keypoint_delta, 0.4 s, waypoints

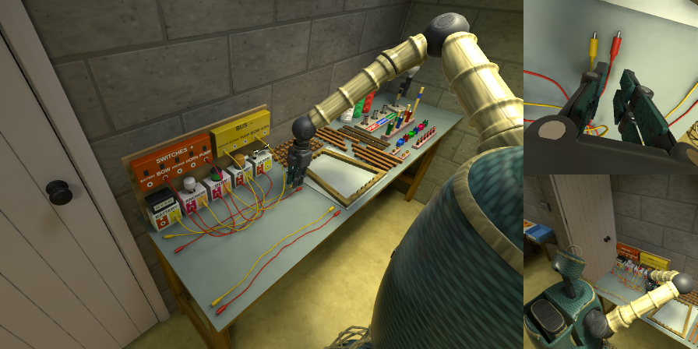R 139 689 815, -6 100 -6, 62 -1 -79, 20. Camera 762, 0 63 78, 100 -1 0

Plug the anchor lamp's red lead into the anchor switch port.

R497554497498500501497501500
